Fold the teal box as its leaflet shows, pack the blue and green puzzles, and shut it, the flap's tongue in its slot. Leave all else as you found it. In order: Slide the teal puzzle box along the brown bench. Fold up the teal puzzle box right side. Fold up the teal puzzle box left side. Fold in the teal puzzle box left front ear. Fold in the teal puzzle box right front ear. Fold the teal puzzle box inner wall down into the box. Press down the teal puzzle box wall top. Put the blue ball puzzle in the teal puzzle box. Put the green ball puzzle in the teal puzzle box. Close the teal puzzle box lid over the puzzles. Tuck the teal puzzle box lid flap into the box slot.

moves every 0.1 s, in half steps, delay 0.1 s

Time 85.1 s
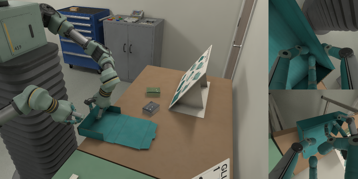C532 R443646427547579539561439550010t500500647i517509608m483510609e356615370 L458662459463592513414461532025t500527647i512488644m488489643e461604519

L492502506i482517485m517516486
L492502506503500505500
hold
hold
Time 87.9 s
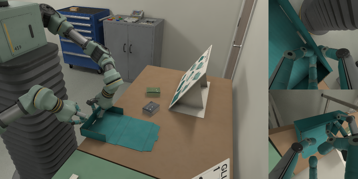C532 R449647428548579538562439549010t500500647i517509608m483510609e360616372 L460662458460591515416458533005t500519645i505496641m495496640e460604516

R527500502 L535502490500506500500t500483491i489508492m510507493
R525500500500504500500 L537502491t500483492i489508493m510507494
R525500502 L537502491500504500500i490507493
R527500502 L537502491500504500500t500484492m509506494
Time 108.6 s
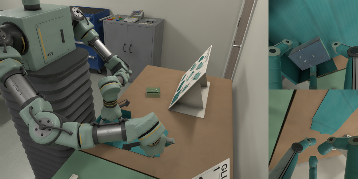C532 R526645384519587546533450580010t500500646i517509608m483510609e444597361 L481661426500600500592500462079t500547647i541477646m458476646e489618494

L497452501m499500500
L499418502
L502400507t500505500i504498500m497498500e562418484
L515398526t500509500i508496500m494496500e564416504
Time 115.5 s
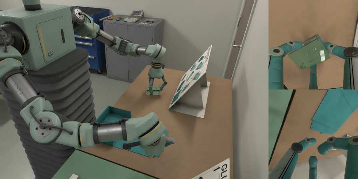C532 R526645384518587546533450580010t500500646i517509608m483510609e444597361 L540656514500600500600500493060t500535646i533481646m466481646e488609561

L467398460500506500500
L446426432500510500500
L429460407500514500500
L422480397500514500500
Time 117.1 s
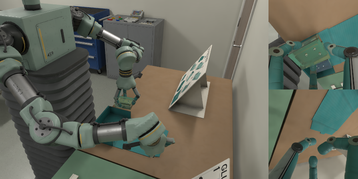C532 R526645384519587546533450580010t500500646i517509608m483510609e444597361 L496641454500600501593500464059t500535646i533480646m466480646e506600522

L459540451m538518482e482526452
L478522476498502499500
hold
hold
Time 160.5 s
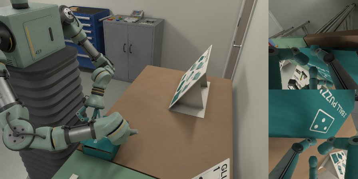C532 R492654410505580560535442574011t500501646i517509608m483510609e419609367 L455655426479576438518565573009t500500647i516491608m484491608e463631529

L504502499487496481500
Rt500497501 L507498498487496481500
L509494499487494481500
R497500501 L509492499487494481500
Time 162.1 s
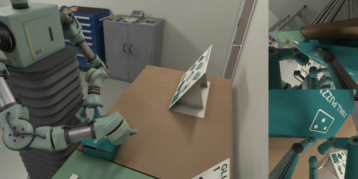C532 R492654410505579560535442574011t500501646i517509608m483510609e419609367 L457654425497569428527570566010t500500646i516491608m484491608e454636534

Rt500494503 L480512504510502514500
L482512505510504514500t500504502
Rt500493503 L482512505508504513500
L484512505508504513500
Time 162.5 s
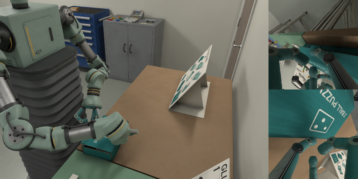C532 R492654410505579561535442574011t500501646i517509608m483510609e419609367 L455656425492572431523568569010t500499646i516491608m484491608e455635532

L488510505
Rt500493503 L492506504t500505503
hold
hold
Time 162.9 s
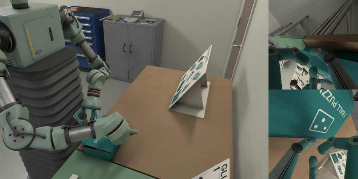C532 R493654410505579561535442573010t500500646i517509608m483510609e419609367 L453657426487574434520567571010t500500647i516491608m484491608e456635532

hold
hold
L500504500499498497500
Rt500493504 L502506501496498494500
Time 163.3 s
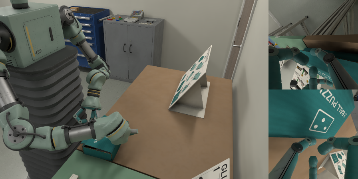C532 R493654410505579561535442573010t500500646i517509608m483510609e419609367 L453658426487574434520567571009t500500647i516491608m484491608e456635532

L504506499494496494500
L506504500492496493500
L509502499492496491500t500504502
L511500497492494491500
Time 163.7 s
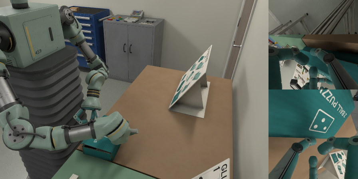C532 R493654410505579561535442574010t500500647i517509608m483510609e419609367 L453658426490572431521569569009t500500647i516491608m484491608e454636533

L511498497492494491500e480510504
L511496497492494491500t500504501
L511492497492496491500
L511492497494496492500
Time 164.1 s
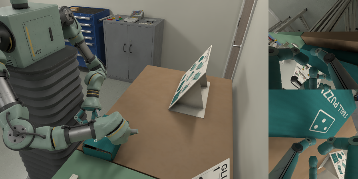C532 R493654410505579561535442573010t500500647i517509608m483510609e419609367 L455658426495569428522571567010t500500647i516491608m484491608e451637534

L511490497494496492500
L511490497496496492500
L509488499494496492500
L509488499494496492500
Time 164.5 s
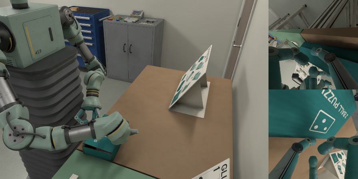C532 R493654410505579561535442573010t500500647i517509608m483510609e419609367 L456657425499567426524572565010t500501646i516491608m484491608e449638535

Lt500502502
hold
hold
hold
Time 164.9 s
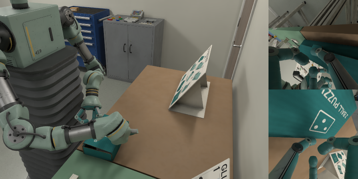C532 R493654410505579561535442574010t500500647i517509608m483510609e419609367 L457656425502566425525573564010t500501647i516491608m484491608e448639535

L499500502499500496500t500502501
L495504503498500493500
L491508503496500492500
L489512503496500492500t500502501
L488514505498500493500
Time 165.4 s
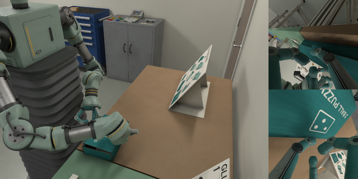C532 R493654410505579561535442573010t500500647i517509608m483510609e419609367 L456656425504565424527573563009t500500647i516491608m484491608e446639536

L490514505499500491500
L490514505499500491500
L491514503496500492500
Rt500493503 L491516503498500493500
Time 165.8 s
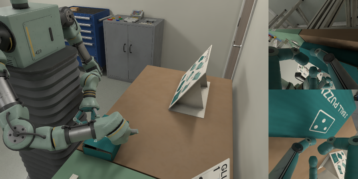C532 R493654410505579561535442573010t500500647i517509608m483510609e419609367 L455659426507564423531572562010t500499646i516491608m484491608e443640538

L493516502t500504502
Lt500505503
Lt500506503
L500502500
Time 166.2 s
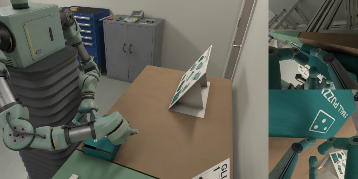C532 R493654410505579561535442574010t500500646i517509608m483510609e419609367 L454661426508563423532572562010t500500647i516491608m484491608e440641539

Lt500501500
Lt500497499
Lt500497498
Lm499500501
L493496502t500499499
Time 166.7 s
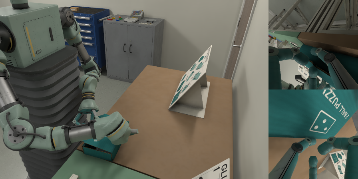C532 R493654410505579561535442573010t500500646i517509608m483510609e419609367 L454661426509563423533572562010t500501647i516491608m484490608e440641539

L483496507500504500500
L473494510503506499500
Rt500493504 L468492513503510499500
L467486510504510501500
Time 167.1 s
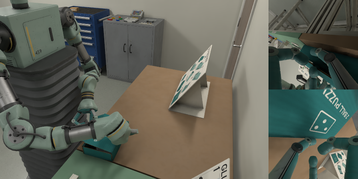C532 R493654410505579561535442573010t500500646i517509608m483510609e419609367 L452661427507563423534571562010t500500646i516491608m483490608e440641540

L469482511503510503500m500501500
L472476508503510503500
L479470508503508503500
L485466506503508503500
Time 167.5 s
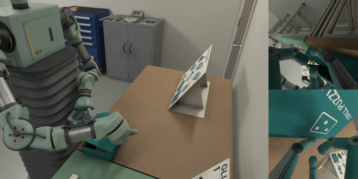C532 R493654410505579561535442573010t500500647i517509608m483510609e419609367 L448659428503564424536571561010t500500646i516491608m483491608e441641540

L488464505504506506500
L495458503504506506500m500499500
L501446498504504508500
L507436498503502509500
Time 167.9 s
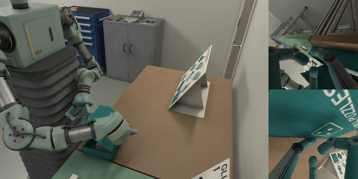C532 R493654410505579561535442573010t500500647i517509608m483510609e419609367 L445653429498566425537570561010t500500646i516491608m483491608e445640538

L509430497503500511500e550482462
L511428497505500512500e556478457
L512428495506500513500e562470451
L514428496509500511500
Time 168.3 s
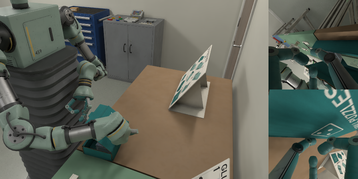C532 R493654410505579561535442573010t500500647i517509608m483510609e419609367 L446643428494567426533571562010t500500646i516491608m483490608e452637533

L515428494510500514500
Rt500493503 L512440495509500511500
L507462498
L502482501503500503500
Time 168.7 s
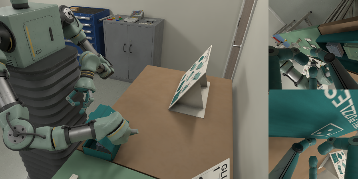C532 R493654410505579561535442573010t500500647i517509608m483510609e419609367 L449632427489570430528570566010t500500646i516491608m483490608e464630525

Rt500492503
hold
hold
hold
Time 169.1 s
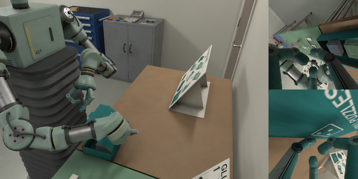C532 R493654410505579561535442573010t500500646i517509608m483510609e419609367 L449630427488571431527569567010t500500646i516491608m483490608e467629524

L514490496503500505500
Rt500493504 L530484491506500508500
L547486486509498511500e538468485
L552496483509498511500e532474487
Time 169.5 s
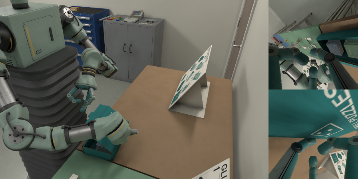C532 R493654410505579561535442573010t500500646i517509608m483510609e419609367 L451629427487572432526569568010t500500646i516491608m483490608e469627523

L552504483507500511500e520482490
L547510486506500508500
L525522494504500506500
L502532501503500503500
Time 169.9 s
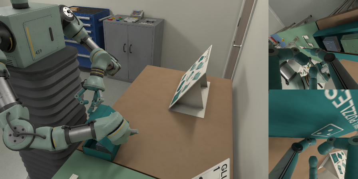C532 R493654410505579561535442573010t500500646i517509608m483510609e419609367 L459630424482574435521567571010t500500646i516491608m483490608e473623521

L483542507503500503500
L476546509503500503500
L476548509503500503500
Rt500493504 L477548507503500503500
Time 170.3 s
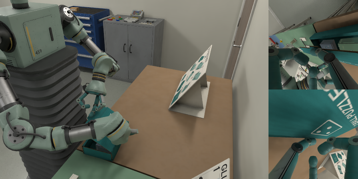C532 R493654410505579561535442573010t500500647i517509608m483510609e419609367 L459636424481575437520566572010t500500646i516491608m483490608e470626523

L479548508e460530512
L481550506500498500500
L485550506499496497500
L488550505t500500501
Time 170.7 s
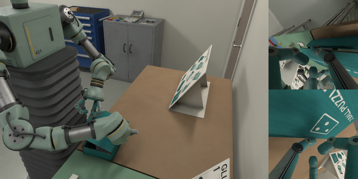C532 R493654410505579561535442573010t500500647i517509608m483510609e419609367 L456643425480575438519566573010t500500646i516491608m483490608e464630525

L491540503499496496500
L492530504497498495500
L495522503
L495520503497498497500
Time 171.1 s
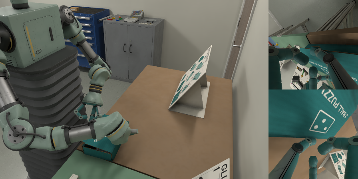C532 R493654410505579561535442573010t500500647i517509608m483510609e419609367 L454651426482575437518566573010t500499647i516491608m483490608e458634527

L497518503497498497500t500501500
L497518503497498497500
L495518503497498495500
L492518504497498495500t500502501
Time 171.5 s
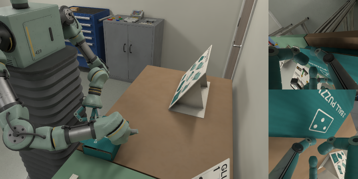C532 R493654410505579561535442573010t500500647i517509608m483510609e419609367 L454655426484575435519567572011t500499646i516491608m483490608e455636529

L495514503496498494500
Rt500492503 L497512501494496494500t500503502
L504508501492496491500t500504502
L506506500492494491500
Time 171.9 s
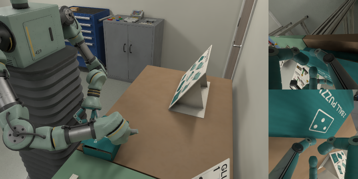C532 R493654410505579561535442573010t500500647i517509608m483510609e419609367 L453658426487573433520568571011t500498646i516491608m483490608e451638531

Rt500493503 L509502499492496493500t500505502
L509500499494496494500e487506502
L509500499e492504499
Lt500505502e497502497
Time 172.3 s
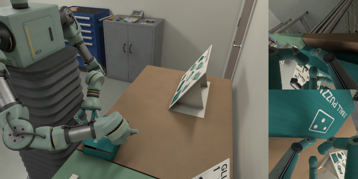C532 R493654410505579561535442573010t500500646i517509608m483510609e419609367 L454658426492571430521570568010t500499646i516491608m483490608e448639532

Rt500493504 L506498500501500498500t500505503
hold
hold
hold
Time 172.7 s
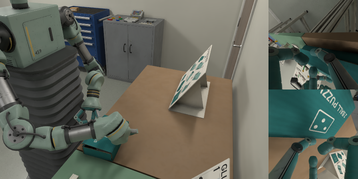C532 R493654410505579561535442573010t500500647i517509608m483510609e419609367 L454658425492571430522570568010t500500646i516491608m483490608e447639532

L504498501
L501496503
L501494503
L501490503
L501488503499498497500t500504502
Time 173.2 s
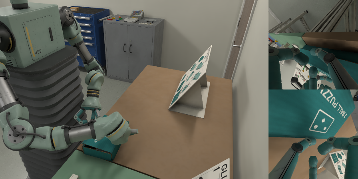C532 R493654410505579561535442573010t500500647i517509608m483510609e419609367 L454658425492571430522570568010t500501647i516491608m483490608e447639532

L502488501497498497500
L502488501495498496500t500502501
L502488501495498496500t500501500
L504488501496498494500t500499500
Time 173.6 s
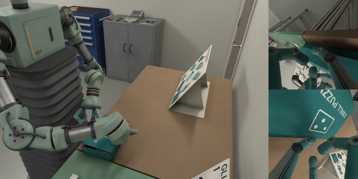C532 R493654410505579561535442573010t500500647i517509608m483510609e419609367 L455656425494570429522570567012t500503648i516491608m483490608e447639532

L504488499
L504490499t500499500
L504490499499500496500t500499499
L503492499499500497500
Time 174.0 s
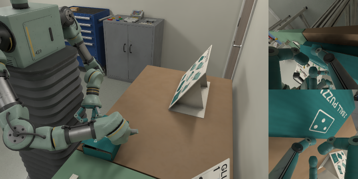C532 R493654410505579561535442573010t500500647i517509608m483510609e419609367 L456655425496569428523571566011t500501648i516491608m483490608e447639533

hold
hold
hold
hold
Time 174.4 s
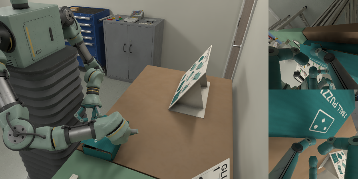C532 R493654410505579561535442573010t500500647i517509608m483510609e419609367 L456654425497569427524571566010t500500647i516491608m483490608e447639532

R497504501501500504500 L499478502502504507500
R497502501501500509500 L502460501502508513500
R497502501503500511500 L506444500503510518500
R499502502503500511500 L511442499502510520500e565468481
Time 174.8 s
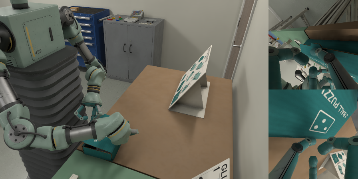C532 R493654410503579561536442573010t500500647i517509608m483510609e420608367 L456650425492569428523572566010t500500647i516491608m483490608e450638532

R497502501503500511500 L513440498502510520500t500499500e561466480
R497502501503500511500 L514442496500508519500e559466481
R497502501503498511500 L518442495498508518500e557464485
R497502501503498511500 L523444495497508516500e555464486
